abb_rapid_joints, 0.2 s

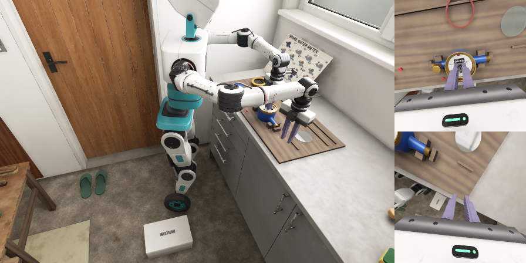R joints 109 51 -109 78 -78 89 -18, 530 -366 1025, 0 0 -100, 67 -74 0, 23. L joints 98 -10 -96 55 -79 88 -93, 496 -94 1002, 0 -1 -100, 38 -93 1, 12. Torso joints 400. Base. Camera 179 -1122 1719, -5 74 -67, 100 8 2
T_ROB_R: MoveAbsJ [109.0,51.2,-108.9,77.6,-77.8,89.1,-18.0], vmax, fine, tool0;
T_ROB_R: g_MoveTo 23.4;
T_ROB_L: MoveAbsJ [98.1,-9.6,-96.1,55.2,-78.8,88.1,-93.4], vmax, fine, tool0;
T_ROB_L: g_MoveTo 12.1;
Set_torso [399.6];
Set_base [0.0,0.0,0.0];

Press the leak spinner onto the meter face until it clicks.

T_ROB_R: MoveAbsJ [108.9,51.1,-108.9,77.6,-77.8,89.0,-18.0], vmax, fine, tool0;
T_ROB_L: MoveAbsJ [98.0,-10.2,-96.3,54.3,-78.7,88.6,-93.8], vmax, fine, tool0;
T_ROB_L: g_MoveTo 27.1;
